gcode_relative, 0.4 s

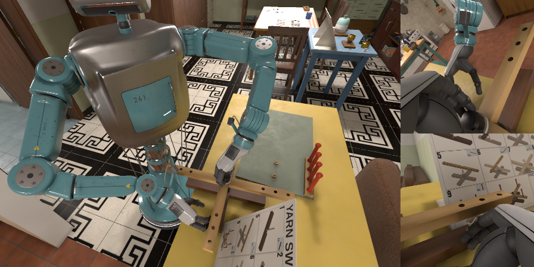R 519 -43 31, 12 68 -72, 99 -17 1, 39, tips 15 20 124, 21 74 126, 4 74 125. L 490 71 107, 1 0 -100, -17 99 0, 28, tips 15 -25 125, 22 -67 125, 4 -68 125. Base. Camera 759 -207 678, -60 41 -69, 59 81 -4

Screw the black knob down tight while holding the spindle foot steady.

T1 G91 G1 X0.0 Y0.0 Z0.0 A0.0 B0.0 C0.0 S39.4
T2 G91 G1 X1.0 Y1.0 Z-0.3 A0.0 B0.2 C-25.2 S9.2
T2 M100 (thumb) 1.4 -15.1 -4.8
T2 M100 (index) -1.2 12.9 -3.8
T2 M100 (middle) -0.1 3.8 -2.0
